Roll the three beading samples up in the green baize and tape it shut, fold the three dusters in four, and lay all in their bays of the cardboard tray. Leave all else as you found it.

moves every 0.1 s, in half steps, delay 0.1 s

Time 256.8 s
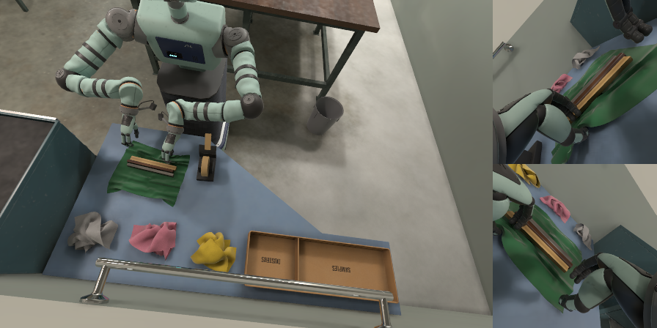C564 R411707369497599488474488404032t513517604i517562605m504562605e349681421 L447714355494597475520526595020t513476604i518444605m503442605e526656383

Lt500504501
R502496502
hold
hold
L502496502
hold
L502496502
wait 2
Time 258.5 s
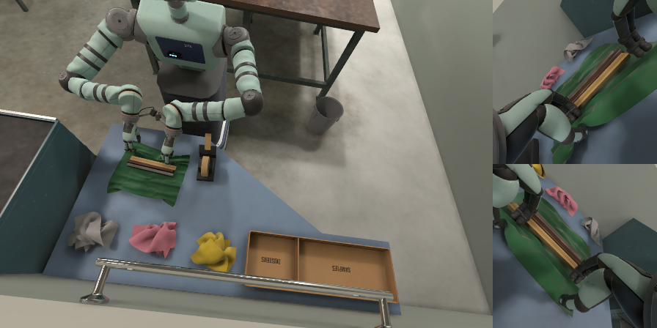C564 R412713367500600498474498404031t513518604i517561605m504561605e350683420 L448715355498600493521507598017t513474603i518445604m503443605e526652383

R500510500 L500498502511500498500i500505499m500503499
R502506500 L500498502509498498500t500497500i500502500m500502500
Lt500502501i500499501m500501500
Lt499504502m500500501
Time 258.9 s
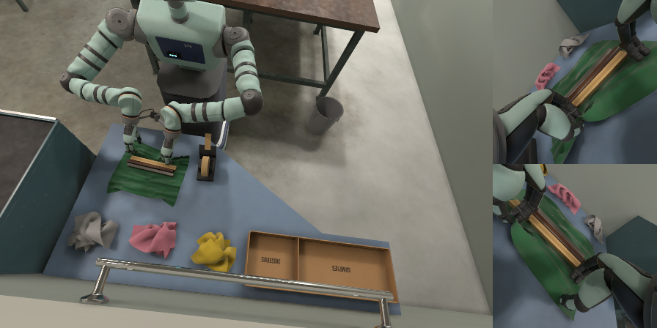C564 R412715367501600499474500403030t513518604i517561605m504561605e351684421 L447715355499600500521500598004t514465602i518450603m503447604e525652383

Lt499504502
Lt499504501i500499501
hold
Li500499501
hold
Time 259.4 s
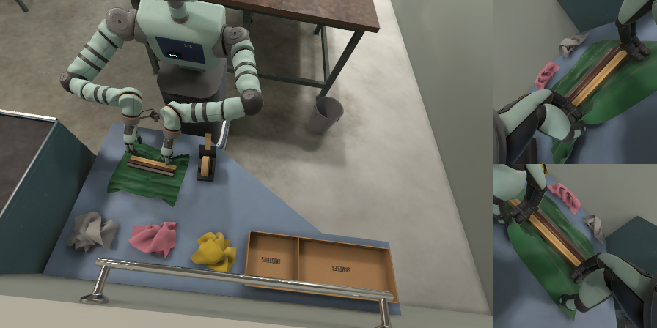C564 R412715367500600499474499403030t513518604i517561605m504561605e351684421 L447715355500600500521500598011t513471603i518448605m503447605e525651383

Lt500501501i500499500
R500498502 Lt500502501
R500500502 L502500502
R500502502
R502502502
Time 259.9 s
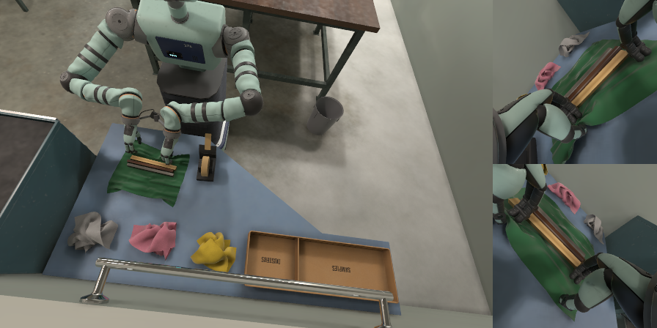C564 R412716367500600499474499403030t513518604i517561605m504561605e351684421 L447715355500600500520500598013t513472604i518447605m503447605e525652383

R502502502502500500500 L500500500
Ri501499500m500499500 L500502500
R500502500t500502500 L502500502t500501500
Rt500507499i500495499m500497499 L501500504
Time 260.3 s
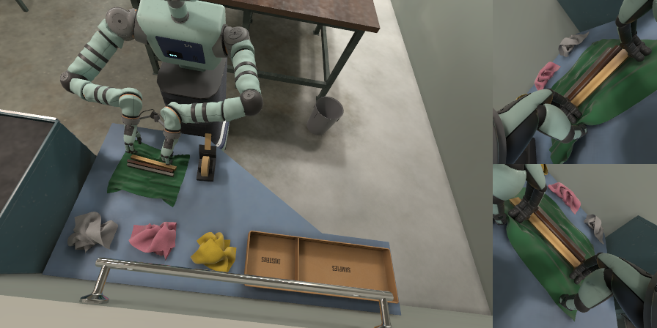C564 R412716367500600499474499403030t513518604i518561605m504560605e351684421 L447716355500600501521500598013t513473604i518447605m503447604e525652383

R502500500t501513497i500492498m500496499 Lt500502500m500500501
R500500498t501513497i500492498m500496499 L501500504t501500500
Ri500494499m500496500 L501500506t501497500i500501500
Rt500505499i500496500m500497500 L500500508t501492498i500504499m500501500
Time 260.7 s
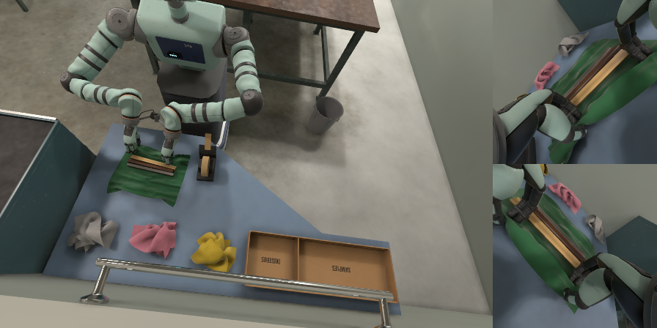C564 R412716366500600499475499403012t514530602i518553603m504556604e351685421 L448716356500600501520499598014t513474604i518447605m503447605e525652383

R502500498t500503500i500497500m500497500 Lt501487496i500507498m500503499
R500500498t500503500i500497500m500497500 L501502506t501488496i499507498
R500500498t500503499i500497499m500497500 L500500508m500503499
R501500496t500504499i500497499m500497500
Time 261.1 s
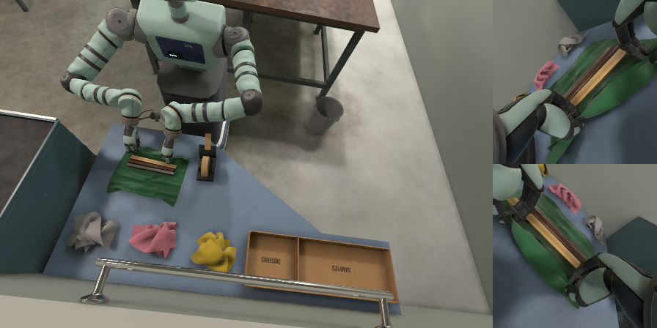C564 R412716366501600498475499403004t514534601i518549603m504552604e350685421 L448716356499600501521499598001t514464602i517452604m504450604e525652383

Ri500497499 L500500508i500505498
R501502496 L500500508
Rt500503500m500499501 L501500506m500501500
Ri500497500 L501500504i500505499
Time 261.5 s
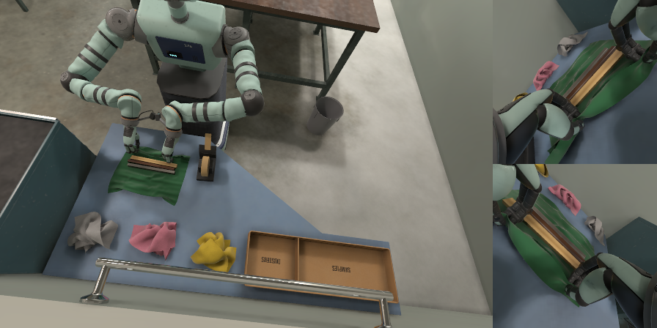C564 R412716365501600498476498403001t514535601i518547603m504549603e350685422 L448716357499600502521499598000t513464602i517452604m504451603e526652383

Rt500504499m500499501 Lm500501500
R500504500t500505498i499496499m500498500
Rt500506498i499496499 L500502502t501494498m500502500
Li500506498
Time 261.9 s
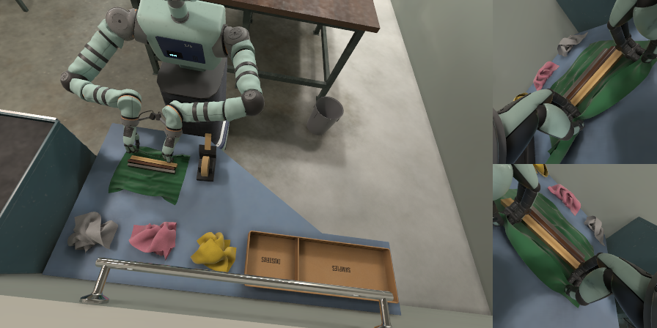C564 R412716365501600498476498403001t514534602i517547604m504548604e351685421 L448716358498600501521499598000t513464602i518452604m504451604e526652383

hold
Ri500495499m500498500
hold
hold
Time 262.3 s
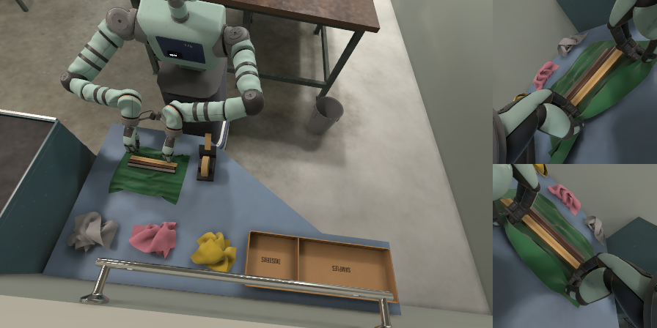C564 R412716365501600498475498403000t513534602i517547604m504548604e351685421 L448716358498600501521499598000t514464602i518452604m504452604e526652383

Rt501507497m500498499
Ri500495498
hold
R500500500 L497498503
R500496500505504503500t500508498 L497492503497498495500
R502490500 L498486502495498495500
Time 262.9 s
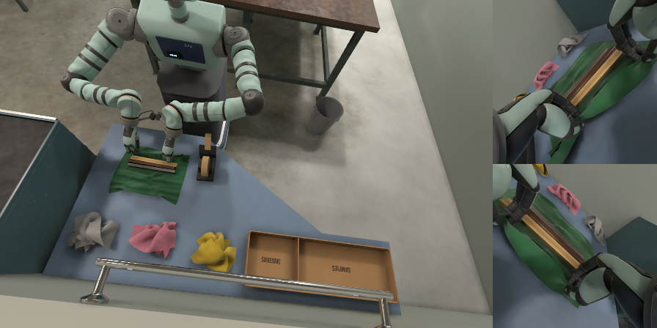C564 R412716365501600498475499403000t514534602i518546604m504548604e351685421 L448716358498600501521499598000t514464602i518452604m504452604e526652383

R502482500505506503500 L498482500t500493498
R500478498509506504500m500497499 L498478502499496494500
R501476494512504503500 L498478498504496491500m500501500
R502476490514504501500 L497478493508498492500i499507498
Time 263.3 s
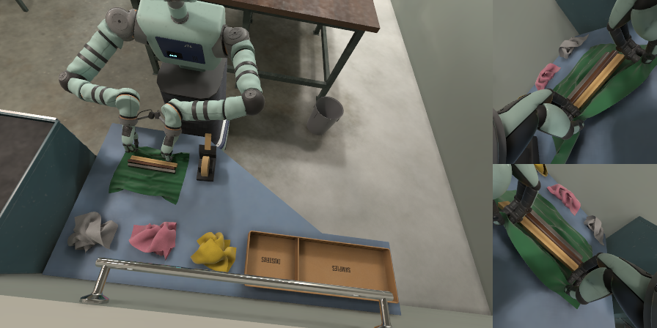C564 R411714365501600501475502403000t514535603i518547604m503548604e351683420 L448713357499600502522499598000t514463602i518452605m504453604e526650383

R500478490514504503500 L498480489508496492500
R500480490512502503500i499494498 L498482491506496493500t500493497i499508497
R501484494508502502500 L499486496504496493500t501492497m500502500
Rt501508497
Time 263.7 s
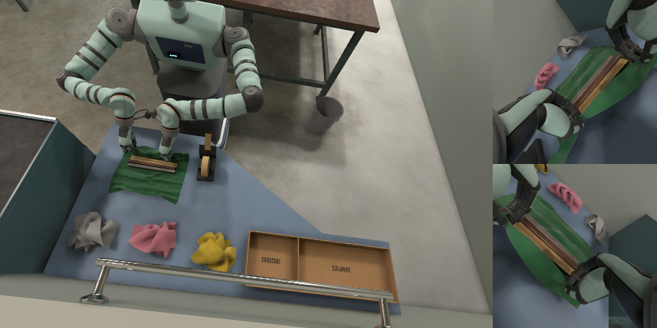C564 R411709363503599510476510403000t513534603i518547604m503548604e352679417 L447709356501600509522491597000t513463603i518452605m503453604e525647383

hold
Rm500497499
hold
Li500508497m500501499
Ri500493498
L500498502
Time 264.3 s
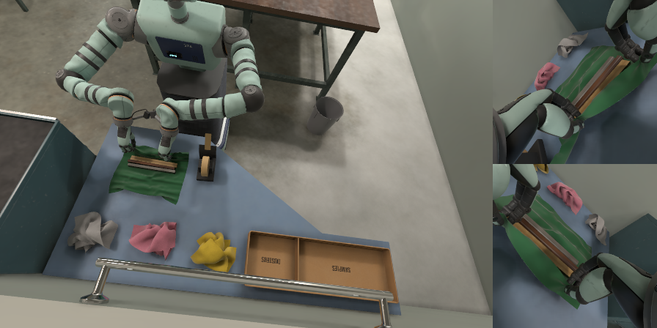C564 R411709362503599511476511404000t513534603i517547604m503547604e352679417 L447708355501600510522490597000t513463603i518452605m503454604e525647383

hold
Rt501509497m501497499
hold
Rm500496499
hold
Rt501510496i500493497
hold
R502496498502502502500 L500498498500496498500
